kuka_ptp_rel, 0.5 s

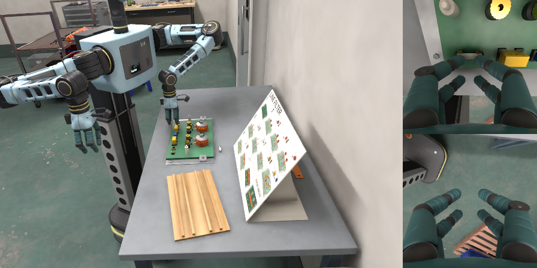R joints 102 125 -91 137 -88 101 -110, 240 -443 199, 1 0 -100, 54 -84 0, 24, tips 19 -20 131, 19 20 131, -19 20 131, -19 -20 131. L joints 97 16 -123 134 -107 64 57, 231 44 42, 0 1 -100, 46 -89 -1, 12, tips 19 14 131, 19 -14 130, -19 -15 131, -19 15 131. Torso joints 752. Base. Camera 966 -953 713, -43 74 -53, 88 47 -6

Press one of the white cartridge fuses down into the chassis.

R: PTP_REL {A1 0.00, A2 -0.49, A3 0.00, A4 0.08, A5 0.18, A6 0.02, A7 1.09}
R: GRIP(32.0)
R: SET_thumb({thumb_x 0.0, thumb_y -5.7, thumb_z -0.2})
R: SET_index({index_x 0.0, index_y 6.2, index_z 0.1})
R: SET_middle({middle_x 0.0, middle_y 6.6, middle_z 0.6})
R: SET_ring({ring_x 0.0, ring_y -6.6, ring_z -0.4})
L: PTP_REL {A1 -0.22, A2 -0.06, A3 -0.19, A4 -0.32, A5 -0.20, A6 -0.15, A7 -0.15}
L: GRIP(21.4)
L: SET_thumb({thumb_x 0.0, thumb_y 4.3, thumb_z 0.7})
L: SET_index({index_x 0.0, index_y -3.7, index_z 1.4})
L: SET_middle({middle_x 0.0, middle_y -2.6, middle_z -0.1})
L: SET_ring({ring_x 0.0, ring_y 2.9, ring_z -0.2})
